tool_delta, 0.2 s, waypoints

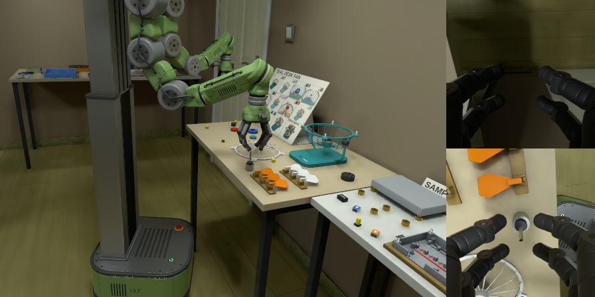R 126 412 1119, 0 100 0, -97 0 -25, 27, tips 18 -22 147, 18 21 146, -18 21 147, -18 -21 147. L 23 362 1911, -1 100 0, -32 0 95, 35, tips 18 26 147, 18 -25 147, -18 -25 147, -18 25 147. Base. Camera 516, 2 36 93, 100 -5 0

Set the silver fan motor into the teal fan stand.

R500500500500500500501t500501499i500500500m500500500r500499500 L500500499500500500501t500500500i500500500m500500500r500500500
